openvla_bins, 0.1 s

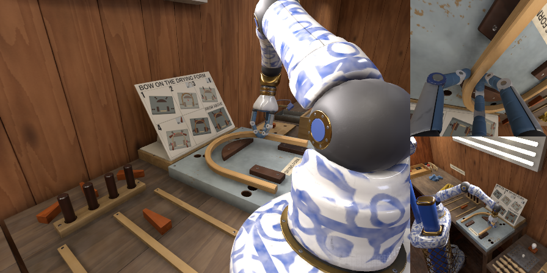R 218 -9 861, -9 97 22, -56 13 -82, 11, tips 0 -24 145, 4 6 147, -6 6 147. Base. Camera 414, -6 -93 -37

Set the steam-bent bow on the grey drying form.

134 127 132 126 129 129 33 128 128 128 128 128 128 128 128 128 128 128 128
